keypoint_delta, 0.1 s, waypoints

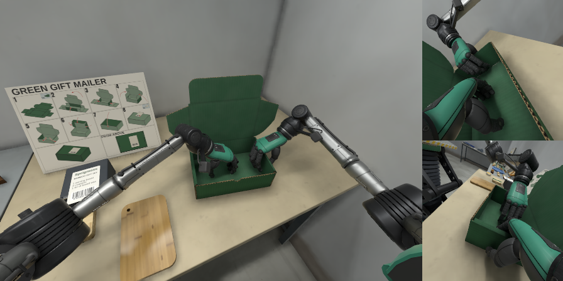R 195 480 380, -5 97 -24, -99 -8 -14, 5, tips 17 38 122, 21 57 124, 4 59 123, -12 61 120, -28 61 109. L 45 487 363, -1 100 2, -96 0 -29, 56, tips 16 -12 124, 21 -85 125, 4 -82 125, -12 -83 121, -28 -85 109. Base. Head -10 38. Camera 504, 1 67 74, 100 -1 0

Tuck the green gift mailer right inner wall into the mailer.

R503524504489497492499497495t503530484i499484493m501495498r500497500l501498499 L499518501497498497489503493t501499499i501507500m500500501r500500500 E500500
